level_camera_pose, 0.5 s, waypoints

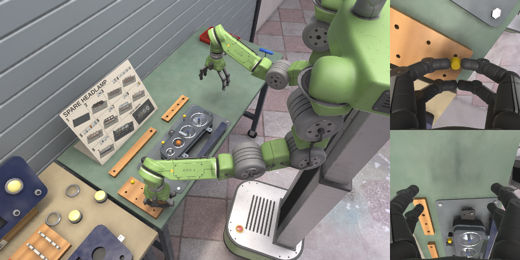R 99 961 1054, -1 100 -1, 83 0 -56, 114, tips 19 -65 147, 18 65 147, -18 65 147, -18 -65 146. L -134 1056 458, 0 100 0, 99 0 -11, 12, tips 19 14 130, 18 -14 130, -18 -3 128, -18 12 128. Base. Camera 1094, 0 79 61, 100 0 0
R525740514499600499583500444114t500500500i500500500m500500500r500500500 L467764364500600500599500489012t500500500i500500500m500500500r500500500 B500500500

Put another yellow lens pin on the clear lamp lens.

Rt500499500 L470746370500600500598500519000t500494498i500507497m500504499r500496499
